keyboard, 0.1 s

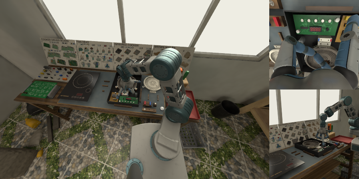R -49 647 446, 8 99 7, -63 -1 78, 4, tips 0 -11 128, 120 0 142, 0 11 128, -120 0 142. Base. Head 3 55. Camera 761, 0 82 57, 100 0 0

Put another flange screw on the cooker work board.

> d19 f1 s14 q3 x2
